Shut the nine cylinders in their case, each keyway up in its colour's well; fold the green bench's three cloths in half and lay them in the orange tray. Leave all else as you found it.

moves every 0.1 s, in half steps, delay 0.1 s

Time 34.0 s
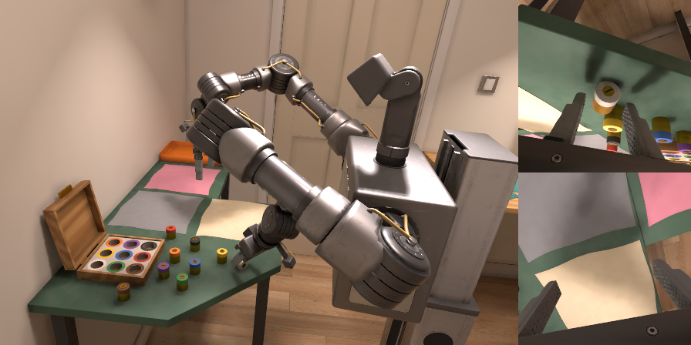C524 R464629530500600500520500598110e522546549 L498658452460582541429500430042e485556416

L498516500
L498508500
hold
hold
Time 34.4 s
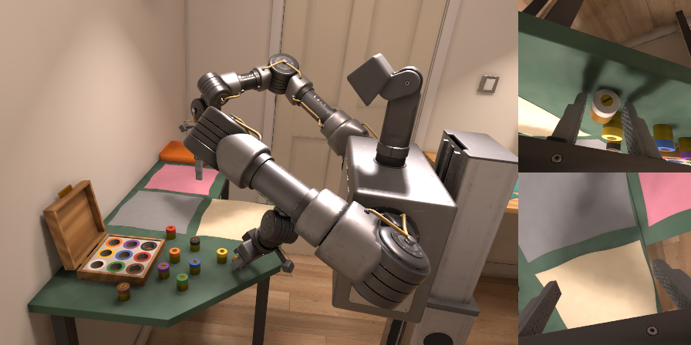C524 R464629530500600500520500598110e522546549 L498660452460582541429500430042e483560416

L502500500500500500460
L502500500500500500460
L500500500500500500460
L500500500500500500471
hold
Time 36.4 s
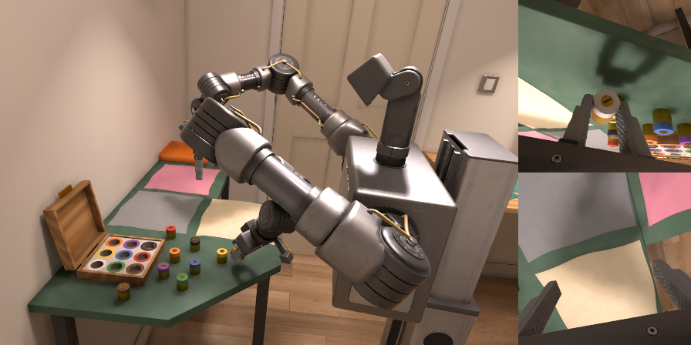C524 R464629530500600500520500598110e522546549 L497654453460582541429500430028e483555411

L498492500503492496500
L496486499506482491500
L492480500509472487500e505472485
L490478498509466483500e506472481
L488476498511464484500e504470478
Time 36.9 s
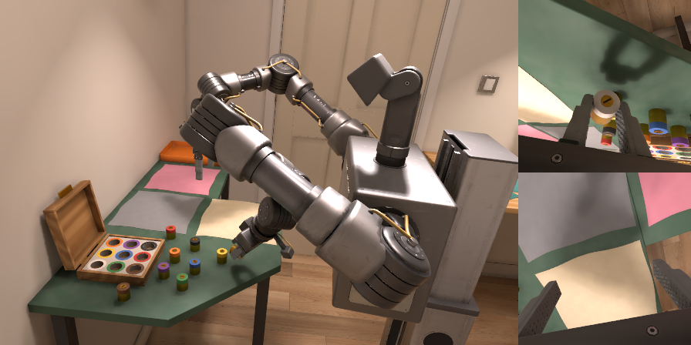C524 R464629530500600500520500598110e522546549 L496652453460583539436506423028e483552410

L486476497511462484500
L484478497511462484500
L482478499511462484500
L480480498511464486500
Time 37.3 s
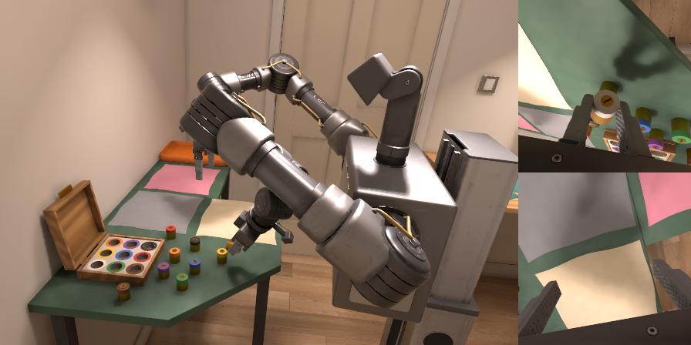C524 R464629530500600500520500598110e522546549 L493648452460584535459517411028e484547405

L478480498511464486500
L476480496513462486500
L474480495513462486500
L474482495513462486500
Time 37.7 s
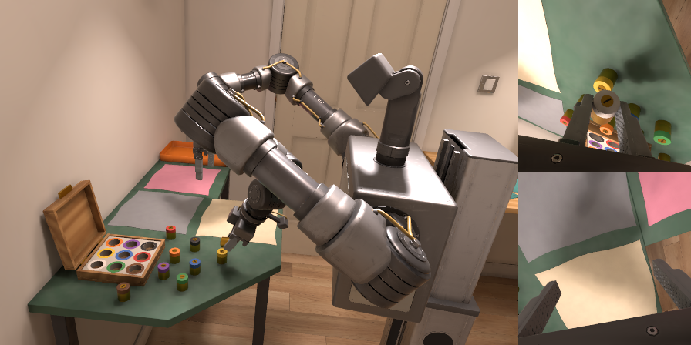C524 R464629530500600500520500598110e522546549 L489644452460586532484527405028e483544400

L472484495510462488500
L471484494510462488500e499490475
L469486494512462488500e499490475
L469486494512462488500
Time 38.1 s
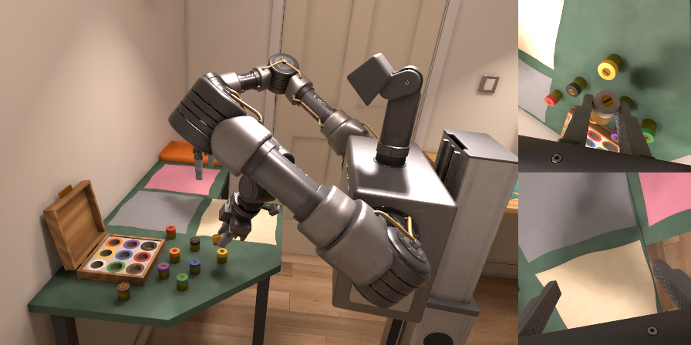C524 R464629531500600500520500598110e522546549 L483641451460588527515536408028e482542393

L468486496512462490500
L466486496512462490500
L464486495514462490500
L465490493514462490500
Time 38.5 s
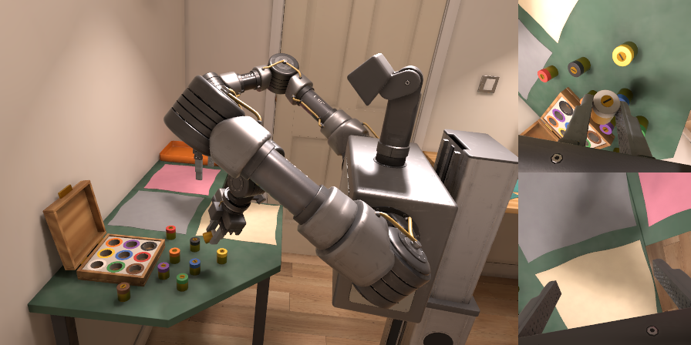C524 R464629530500600500520500598110e522546549 L477639450460588525538540417028e481542390

L465490493514462490500
L463490493514462490500
L463490493514462492500
L461492493514462492500
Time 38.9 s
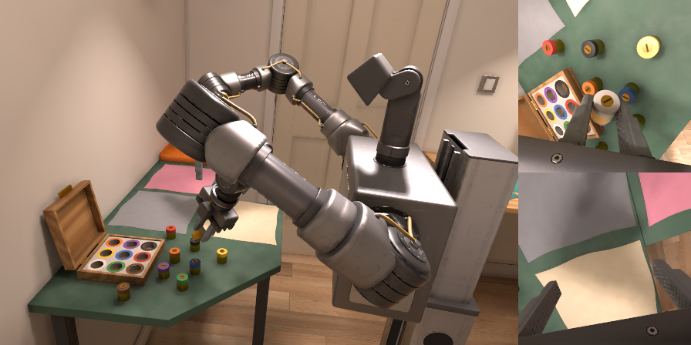C524 R464629530500600500520500598110e522546549 L470637449460589523560544433028e479543385

L460494495514460492500
L460494495513460494500
L460494495515462497500
L458494494517462497500
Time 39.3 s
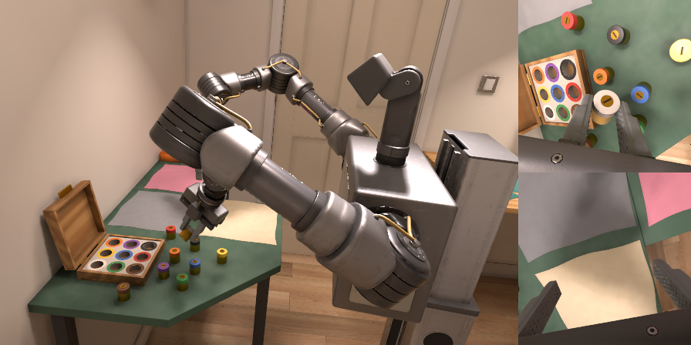C524 R464629530500600500520500598110e522546549 L462636448459589520577546456028e477545383

L459494492518462499500e496504487
L457496492518462499500
L459496492518462501500
L458496494518464501500
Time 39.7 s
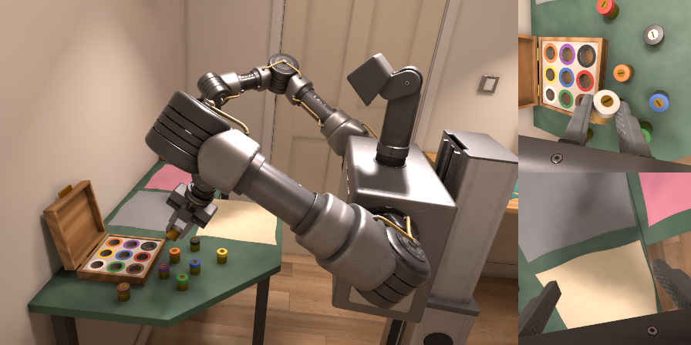C524 R464629530500600500520500598110e522546549 L454635446455587519586548483028e476546380

L458498494520464504500
L458498494522464504500
L458498494522464504500
L458500494521464506500
